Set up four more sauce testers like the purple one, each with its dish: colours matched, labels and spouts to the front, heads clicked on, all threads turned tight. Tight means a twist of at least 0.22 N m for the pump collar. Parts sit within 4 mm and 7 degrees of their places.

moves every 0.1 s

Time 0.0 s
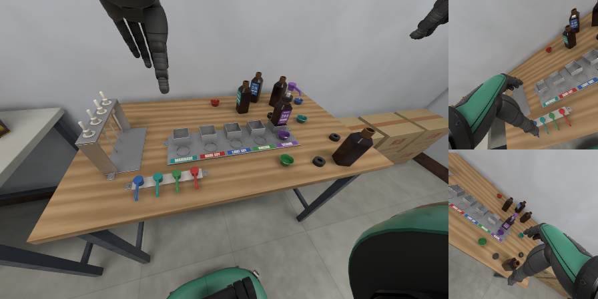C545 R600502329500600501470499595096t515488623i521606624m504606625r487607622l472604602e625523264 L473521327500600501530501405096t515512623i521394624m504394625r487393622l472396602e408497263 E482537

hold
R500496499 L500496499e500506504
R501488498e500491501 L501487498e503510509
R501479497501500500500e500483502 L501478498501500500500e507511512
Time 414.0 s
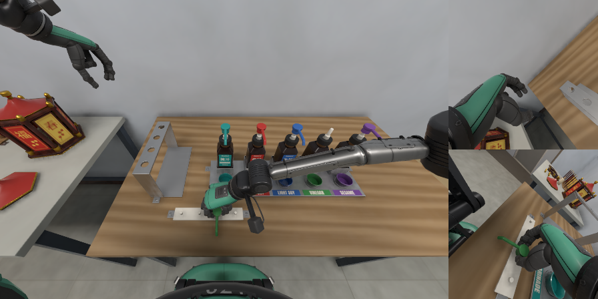C547 R496618298500600501400500500020t515530624i524564625m506565625r490540566l479539559e596534292 L409540367501600501479501402039t515480625i524426625m506426625r490460566l479461560e383511263 E500541

Rt502521493i498491497m500490496r500500497
Rt502523491i498488496m500488495r500500497l501500497
Rt502521492m500488495r500500497
Rt501514496i499493498m500491497r500500497l501501497
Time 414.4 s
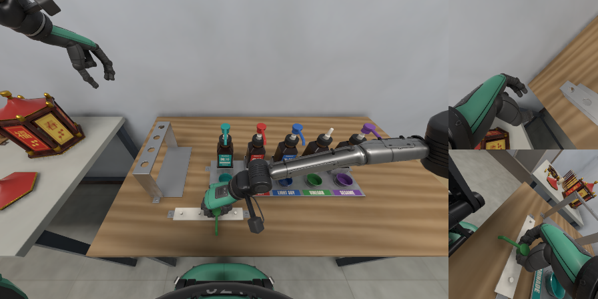C547 R496618298500600501400500500015t516533623i523562625m507564625r490540562l479539556e596534292 L409540367501600501479501402039t515480625i524426625m506426625r490460566l479461560e383511263 E500541

Rr500500497
R500495500r500500497l500500498
R500488500r500501497l500500498
R501477500e504484498
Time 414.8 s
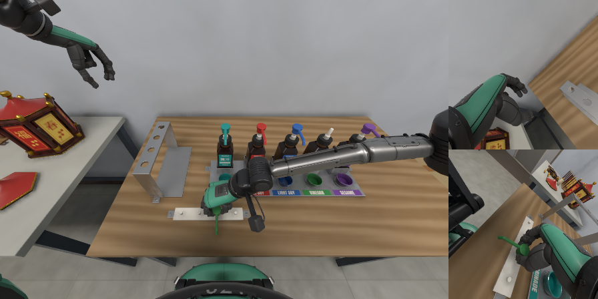C547 R496615298499600501400499500016t516532624i523562625m507563625r490541558l479540553e596533292 L409540367501600501479501402039t515480625i524426625m506426625r490460566l479461560e383511263 E500541

R501466500e506478497
R504455502r500501498l500501499e510475493
R507449503t501516495m499491496e514476489
R512446506t501519493i499492497m499489495l500501499e517476485
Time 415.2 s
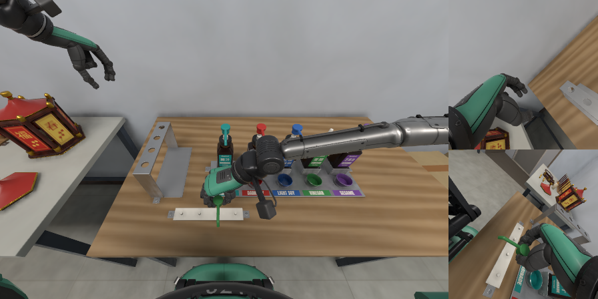C546 R498597299499600502400499500016t516532624i523562625m506563625r490542557l478541552e601524289 L409540367501600501479501402039t515480625i524426625m506426625r490460566l479461560e383511263 E500541

R516447508t501521492i499490497m499488495r499501499l500501499e519480482
R522450511t501522492e522485478
R527452515r500501499
R533458517t502521492
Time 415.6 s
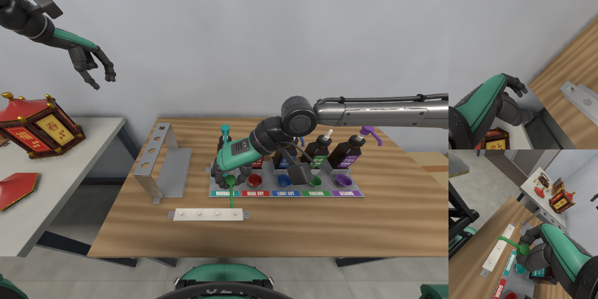C546 R507577304499600502400499500015t515533624i524562625m506563625r490542556l478542551e609518281 L409541367501600501479501402039t515480625i524426625m506426625r490460566l479461560e383511264 E500541

R537463519
R541468522
R544472523
R546477524
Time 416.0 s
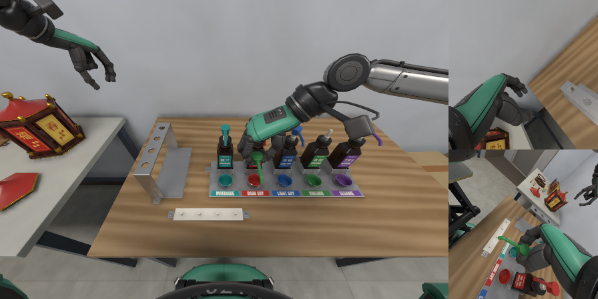C546 R524564313499600502400499500015t515533623i524562625m506563625r490543556l478542551e618518270 L409541367501600501479501402039t515480625i524426625m506426625r490460566l479461560e383511263 E500541

R548480525
R549484526e509500485 Le500500499
R550487526
R550490526
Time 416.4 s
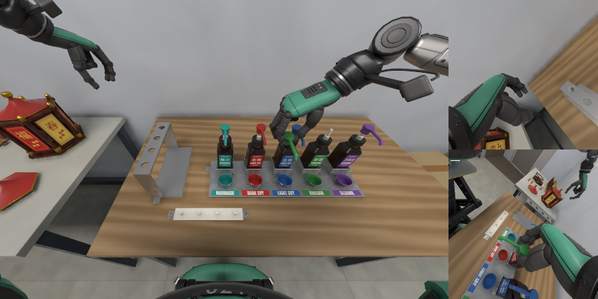C546 R544557323499600502400499500015t515533623i524562625m506563625r490543556l478542551e622519263 L409540367501600501479501402039t515480625i524426625m506426625r490460566l479461560e383511263 E500541

R550491526
R550492526
R550494526
R550497526e498498505
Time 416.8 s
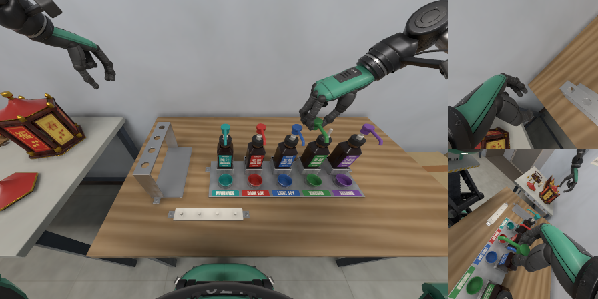C546 R565555333499600501400499500015t515533623i524562625m506563625r490543556l478542551e623520261 L409540367501600501479501402039t515480625i524426625m506426625r490460566l479461560e383511263 E500541

R550500526e497498507
R547506524e496498509
R543516522
R532520517
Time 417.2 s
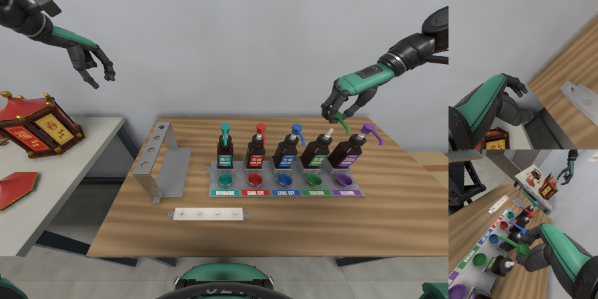C547 R583558343499600501400499500015t515533623i524562625m506563625r490543556l478542551e621520264 L409540367501600501479501402039t515480625i524426625m506426625r490460566l479461560e383511263 E500541

R518523509
R506517503500500499500
R501509500t501514496i498493498m500491496
Rt501513496
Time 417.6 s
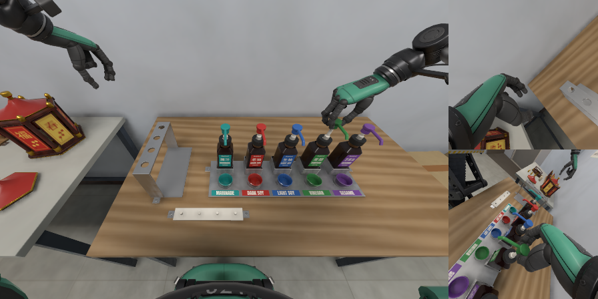C547 R586564344499600501400499500016t515533624i524562625m506563625r490543556l478542551e620522266 L409540367501600501479501402039t515480625i524426625m506426625r490460566l479461560e383511263 E500541

R500500500
hold
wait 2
R501502500500502502500
R502505500501504504500
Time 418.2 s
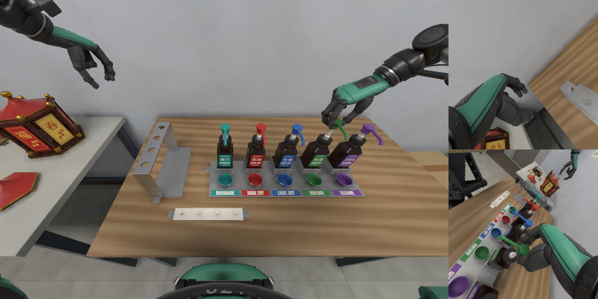C547 R586564344499600501400499501016t515532624i523562625m506563625r490543556l478542551e621522266 L409540367501600501479501402039t515480625i524426625m506426625r490460566l479461560e383511263 E500541

R502507499501504504500
R501507499
R500507500499500501500
R499507500498500500500
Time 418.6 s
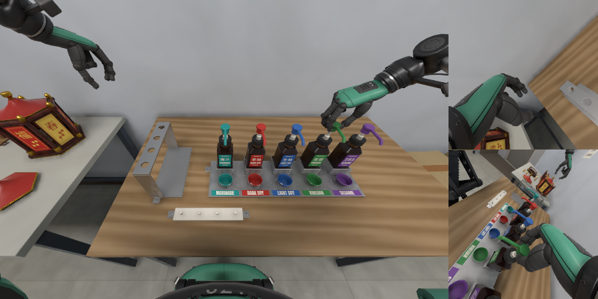C546 R587567344495600502400495504016t515532624i523562625m506563625r490543556l478542551e621523264 L409540367501600501479501402039t515480625i524426625m506426625r490460566l479461560e383511264 E500541

R499508500497500499500t501515495
R500509500t501518494i499492497m500490496
R501509501498500500500t501521493i499491497m499489496
Rt502522492
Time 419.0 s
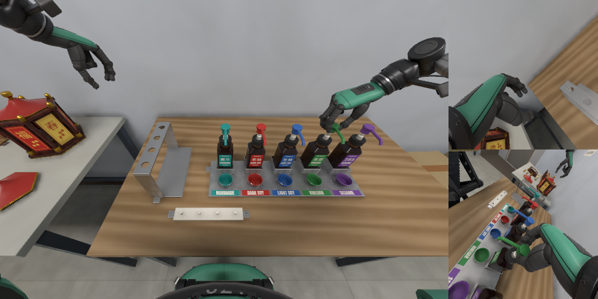C546 R587568345495600500400495504015t515532624i523561624m506563624r490543556l478542551e621524266 L409540367501600501479501402039t515480625i524426625m506426625r490460566l479461560e383511264 E500541

hold
hold
Rt501516495i499494498m500492497
Rt500506498i500498499m500497499
Rt500499500i500501500m500501500
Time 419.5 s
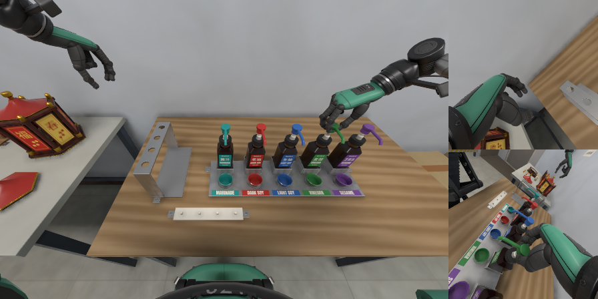C546 R587568345495600499400495504015t515532624i524561624m505563624r490543556l478542551e621524266 L409540367501600501479501402039t515480625i524426625m506426625r490460566l479461560e383511264 E500541

Rt500499500i500501500m500501500
Rt500498500i500502500m500502500
Rt500498500i500502500m500502500
Rt499494500i500506500m500506500r500499502l500499501
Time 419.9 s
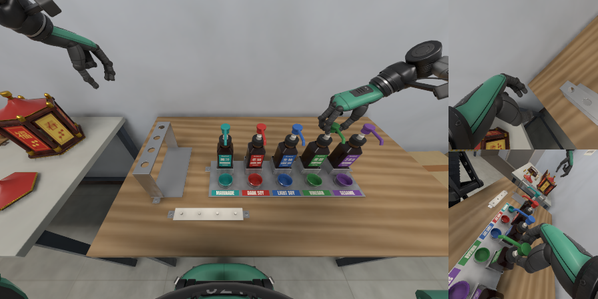C547 R587570344495600499400495504020t516529624i524564624m505565624r490543556l478542551e621524265 L409540367501600501479501402039t515480625i524426625m506426625r490460566l479461560e383511263 E500541

Rt499494501i500507501r500497503
Rm501504501r500498506l501498505
Rr500499504l501499504
R500499500t500499500
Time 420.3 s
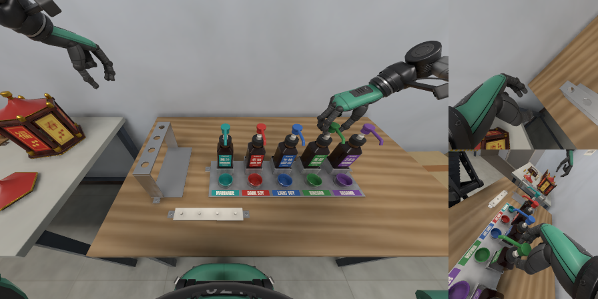C547 R587570345495600499400495504033t515523625i524571625m506571625r490540561l479539555e621524266 L409540367501600501479501402039t515480625i524426625m506426625r490460566l479461560e383511263 E500541

R500494499r500501504l500500502
R500488499
R500481499l500500502
R500478500r500500502l500500502
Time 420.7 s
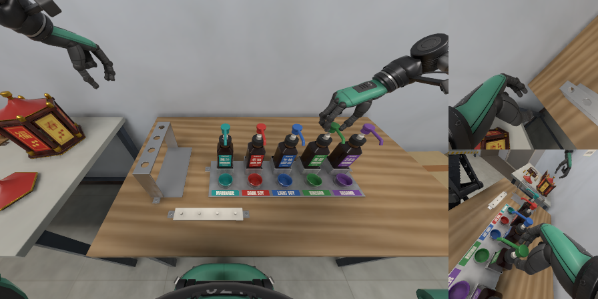C547 R587566344495600499400495504033t515523624i524571625m506571625r490541565l478539557e621523265 L409540367501600501479501402039t515480625i524426625m506426625r490460566l479461560e383511263 E500541

R499482500501500498500
R499489500502500496500r500499501l500500501
R499495500l501500501
R500497500500500498500
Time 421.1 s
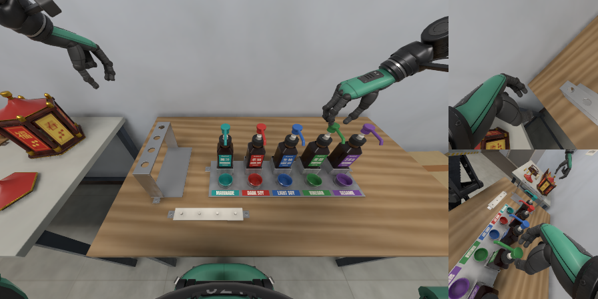C547 R587560344499600501400499504033t515523624i524571625m506571625r490540566l479539559e621522265 L409540367501600501479501402039t515480625i524426625m506426625r490460566l479461560e383511263 E500541

hold
hold
hold
Rt500506500i500494500m500494500
Rt500512500i500489500m500489500
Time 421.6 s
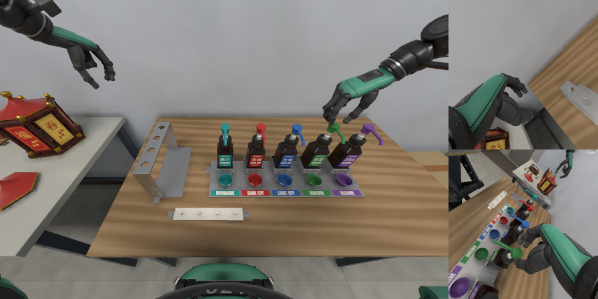C547 R587560344500600500400500504027t515526625i524567626m506567625r490540566l479539559e621521266 L409540367501600501479501402039t515480625i524426625m506426625r490460566l479461560e383511263 E500541

Rt501507499i499497499m500497499r500500499
Rt503523492i498489496m500489495r500500498l500500498
Rt500502500i500496500m500496500r499500500l500499500
Ri501499502m500498502r500500501l500500501
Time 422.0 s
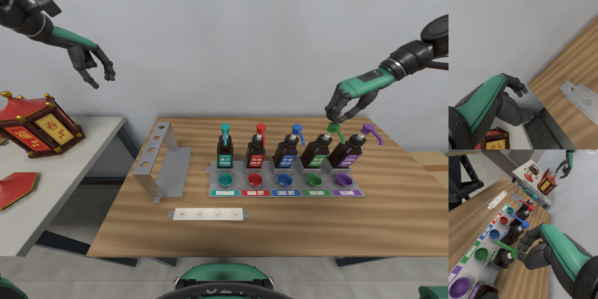C547 R587560344500600500400500504004t516540622i523558624m506558624r490540565l479539559e621521266 L409540367501600501479501402039t515480625i524426625m506426625r490460566l479461560e383511263 E500541

Rt499493504i501501502m500501503
Rt502515494i499493497m499492496r500501499l500500499
Rt500499500i500499500m500499500r500501500l500499500
R500500500501500500500t499496501l500500501e501496498
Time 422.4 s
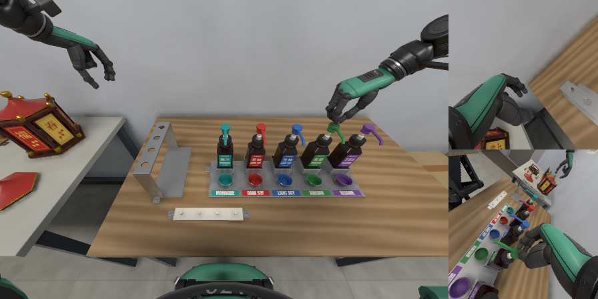C547 R587560344500600500400500504001t516541622i524557625m506556624r490541566l479539559e621521266 L409540367501600501479501402039t515480625i524426625m506426625r490460566l479461560e383511263 E500541

R501502500r500500501l500500501
R502506499
R502510499
R502512499
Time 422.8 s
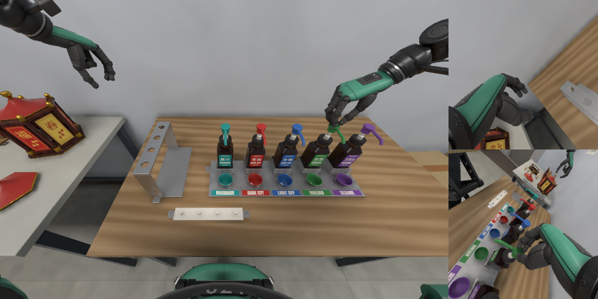C547 R587562344499600501400499504008t515535624i524559626m506558625r490541566l479539560e621521265 L409540367501600501479501402039t515480625i524426625m506426625r490460566l479461560e383511264 E500541

R502514500
R503517500m500501500
R505518500t500499500
R505518500
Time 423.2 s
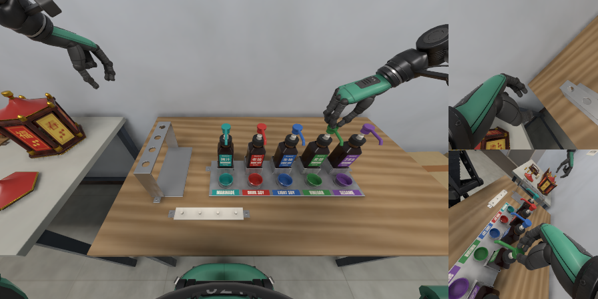C546 R587563345498600502400498504008t514535624i524558625m506558624r490541566l479539560e622522265 L409540367501600501479502402039t515480625i524426625m506426625r490460566l479461560e383511264 E500541

Rt501499500i500501500
hold
Rm500502502
Rt501505499i500499500m500501501r500500499l500500499
Rt502512496i499495499m500497499r500500497l501500498
R504512501t502510497i499497499m500499499r500500498
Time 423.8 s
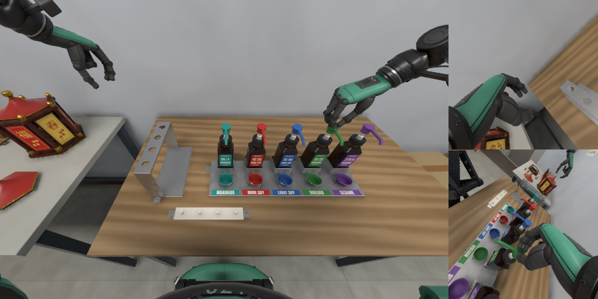C546 R587563345498600502400498504006t515537623i524558625m506557624r490541565l479539559e622522265 L409540367502600501479502402039t515480625i524426625m506426625r490460566l479461560e383511264 E500541

R503507501498499498500t501499500i500505501m500506501
R502503501499497499500t501487501i500512501m500515502r500500501l500500501
R500498501500497499500t500483501i501515501m500516502r500500502
R499496501500498499500t500484501i500515501m500514502
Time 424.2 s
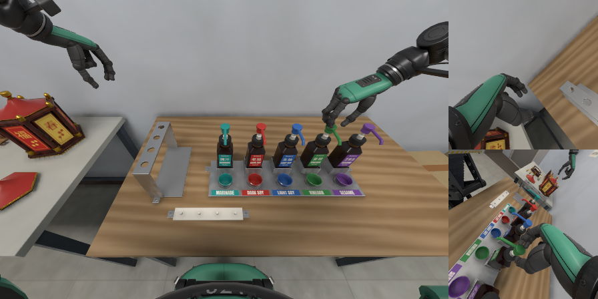C547 R587563344499600501400499501032t515524624i524571626m506571625r490540566l479539559e621522265 L409540367501600501479501402039t515480625i524426625m506426625r490460566l479461560e383511263 E500541

R498496501t500493500i500509500m500510501
R499497500500499500500i500502500m500502500
Ri500499500m500499500
Ri500498500
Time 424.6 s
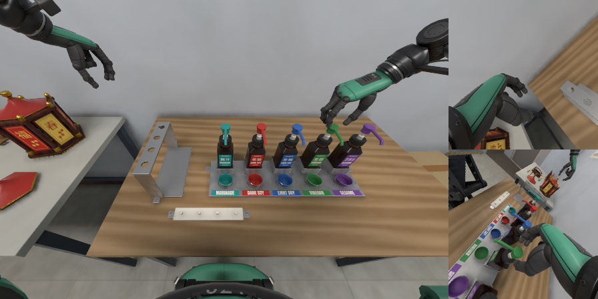C547 R587562344499600501400499500040t515520624i524575626m506575626r490540566l479539559e620521266 L409540367501600501479501402039t515480625i524426625m506426625r490460566l479461560e383511263 E500541

hold
R500504500m500499500
R500510500
R500514499
R500515500
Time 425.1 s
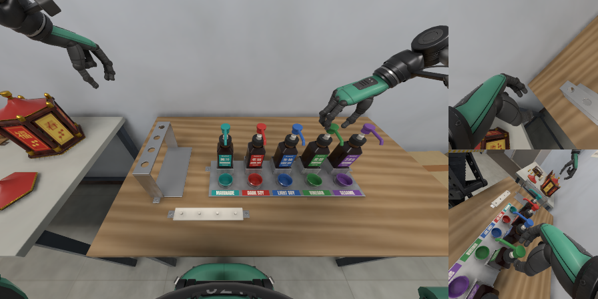C547 R587565344499600501400499500040t515519624i524574626m506574625r490540566l479539559e621522266 L409540367501600501479501402039t515480625i524426625m506426625r490460566l479461560e383511263 E500541

R500512500
hold
R500501500
hold
hold
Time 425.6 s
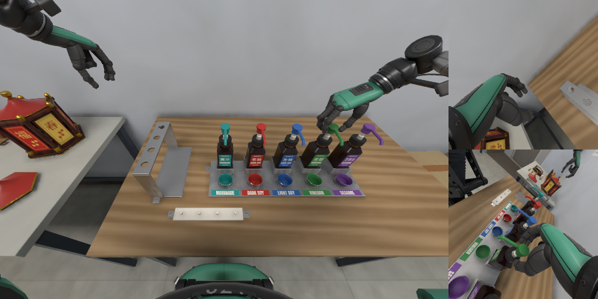C547 R587568344499600501400499500040t515519624i524574626m506574625r490540566l479539559e621523266 L409540367501600501479501402039t515480625i524426625m506426625r490460566l479461560e383511263 E500541

Rt500505500i500494500m500494500
Rt500511500i500488500m500488500
Rt500511500i500488500m500488500
Rt500509500i500494499m500494499
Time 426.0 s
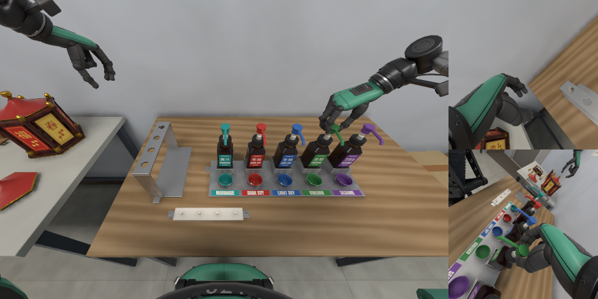C547 R587568344499600501400499500020t515529624i524563626m506563626r490540566l479539559e621523266 L409540367501600501479501402039t515480625i524426625m506426625r490460566l479461560e383511263 E500541

Rt499500500m500500499
Rt501507498i499495499m500495498r500500499
Rt502516494i498490497m500490496r500500497l500500498
Rt503524491i498487496m499487495l501500497
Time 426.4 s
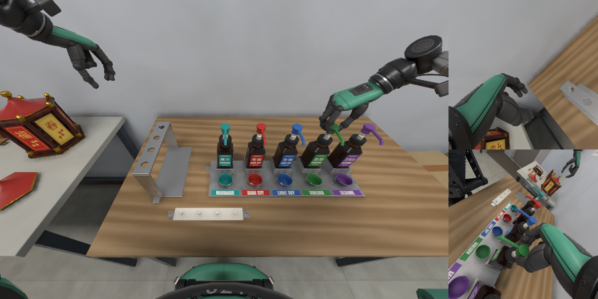C547 R587569344499600501400499500016t516530624i523561625m506562625r490540564l479539558e621523266 L409540367501600501479501402039t515480625i524426625m506426625r490460566l479461560e383511263 E500541

Rr500500497
Rt501520494i499489497r500500497l501501497
Rt501515496i499492498m500491497
R500497499t501515495r500500497l500500498
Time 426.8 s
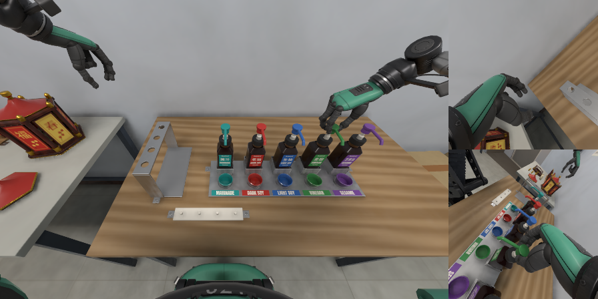C547 R587569344499600501400499500016t516530624i524561625m505561625r491540561l479540555e621523266 L409540367501600501479501402039t515480625i524426625m506426625r490460566l479461560e383511263 E500541

R500495499t501516495l500500498
R500494500r499500497l500500498
R500494500t501519494i498490497m500490496l500501498
Rt501521492i498489496m500489495r500501498
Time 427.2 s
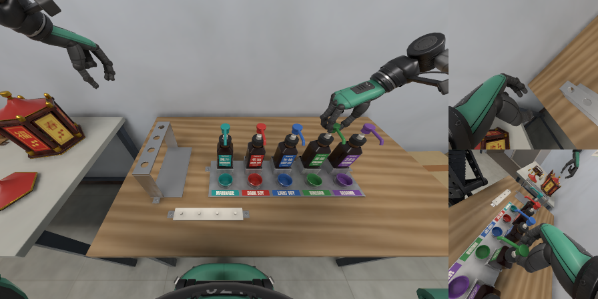C547 R587567344499600501400499500016t516530624i524561625m506561625r490540558l479540552e621523266 L409540367501600501479501402039t515480625i524426625m506426625r490460566l479461560e383511263 E500541

Rt501524491i498488495m500488494l500501499
Ri498488496r500501499l500501499
R500496500i498489496r499501499
Rl500501499
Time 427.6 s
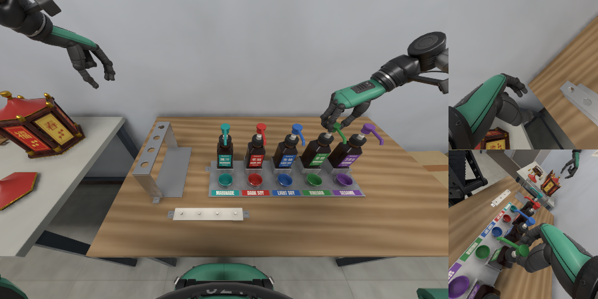C547 R587567344499600501400499500015t515531624i524560625m506561625r490541557l478541551e621523266 L409540367501600501479501402039t515480625i524426625m506426625r490460566l479461560e383511263 E500541

R499497499
Rt502523491r500502499
hold
hold
R500501499500503500500
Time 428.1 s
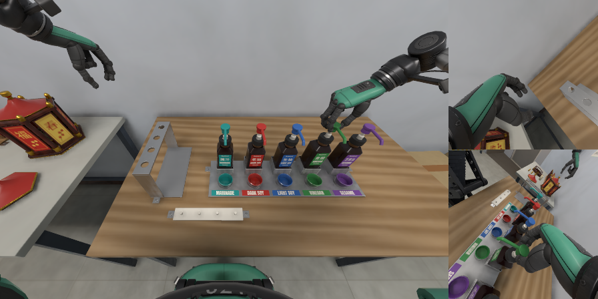C547 R586567344499600501400499500015t515531624i524560625m506561625r490543556l478542551e621523266 L409540367501600501479501402039t515480625i524426625m506426625r490460566l479461560e383511263 E500541

R499504499500508500500
R499504499500508500500
R500502499
hold
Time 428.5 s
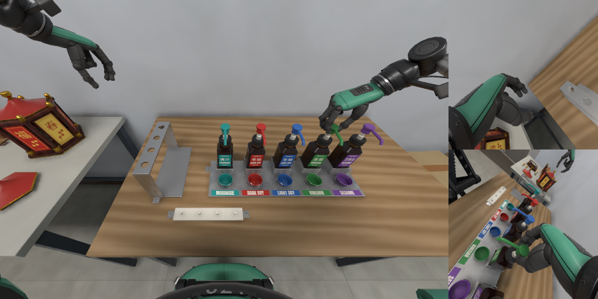C547 R586569344499600501400499508015t515531624i524560625m506561625r490543556l478542551e622524263 L409540367501600501479501402039t515480625i524426625m506426625r490460566l479461560e383511263 E500541

hold
R500500500500501500500t501515495i498493498m500492497
Rt500504499i500498499m500498499
Rt500499500i500501500m500501500
Rt500499500i500501500m500501500
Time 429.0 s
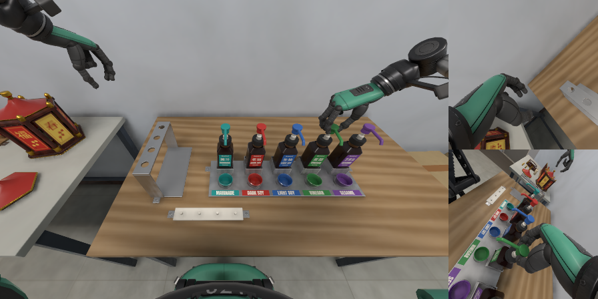C547 R586569344499600501400499509018t515529624i524561625m506563625r490543556l478542551e622524263 L409540367501600501479501402039t515480625i524426625m506426625r490460566l479461560e383511263 E500541

Rt500499500i500502500m500502500
Rt500498500i500502500m500502500
Rt500493500i500508500m500508500r500499502l500499501
Rt500488500i500513500m500512500r500496504l501498505
Rt500484501i500517500m500515500r500499505l500499504
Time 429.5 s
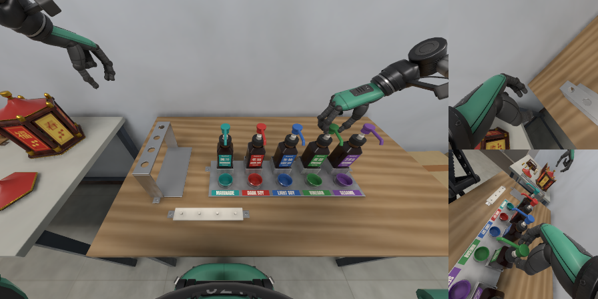C547 R586569344499600501400499509034t515522624i524570625m507571625r490542558l478541552e622524263 L409540367501600501479501402039t515480625i524426625m506426625r490460566l479461560e383511263 E500541

Rt500483501i500517500m500516500r500499503l501498504
Rt500482500i499517500m500517500r500501504l501499504
Rt500482500i499517500m500517500l501499504
Rt500483498i500516499m500517499r500500503
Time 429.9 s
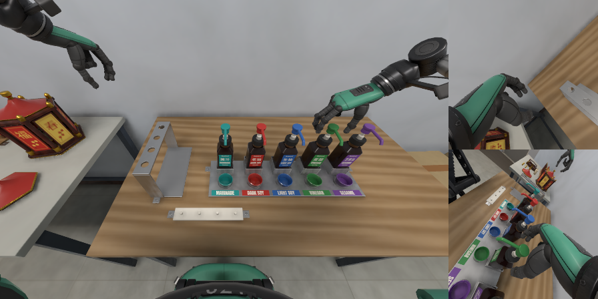C547 R586569344499600501400499509079t515499625i524593626m507593626r490541563l479539558e622524263 L409540367501600501479501402039t515480625i524426625m506426625r490460566l479461560e383511263 E500541

Rt501489498i500512499m500514500r500500502
Ri500507499m500508500l500500501
Rr500499501
Rt500499500r500499501
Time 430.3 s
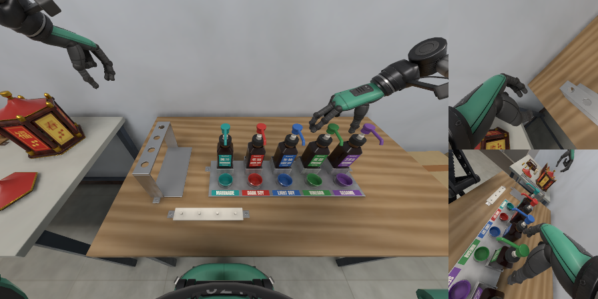C547 R586569344499600501400499509096t515488623i524606624m507606626r490541565l479539560e622524263 L409540367501600501479501402039t515480625i524426625m506426625r490460566l479461560e383511263 E500541

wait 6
R500499500
hold
hold
R500497500
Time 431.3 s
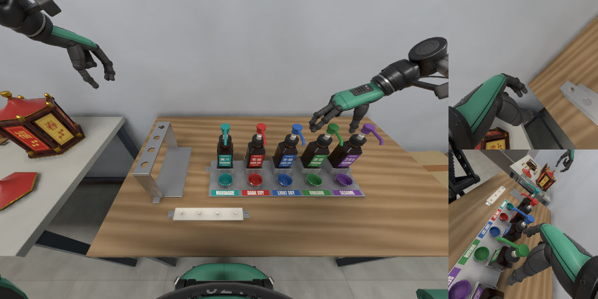C547 R586569344499600501400499509096t515488623i524606624m507606626r490540566l479539560e622524263 L409540367501600501479501402039t515480625i524426625m506426625r490460566l479461560e383511263 E500541

R500489499e500494500
R500477499e499491501
R501463499e499489500
R506454496e499488500
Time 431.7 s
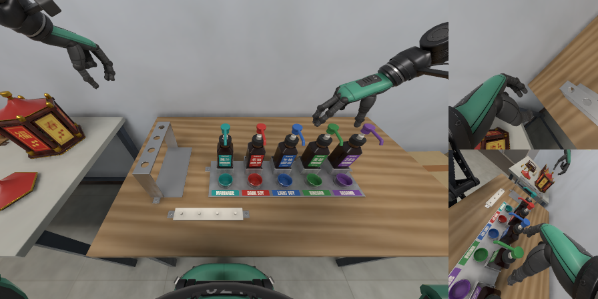C547 R587560344499600501400499509096t515488623i524606624m507606626r490540566l479539560e622521263 L409540367501600501479501402039t515480625i524426625m506426625r490460566l479461560e383511263 E500541

R517452489
R528458483
R537471477
R539482476499500499500
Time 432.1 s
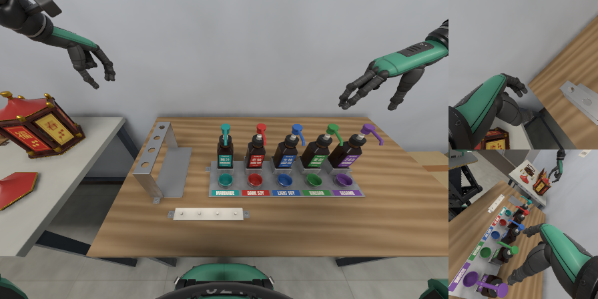C546 R597544338499600502400499509096t515488623i524606624m507606626r490540566l479539560e623518259 L409540367501600501479501402039t515480625i524426625m506426625r490460566l479461560e383511263 E500541

R532490480
R521494487
R510497494
hold
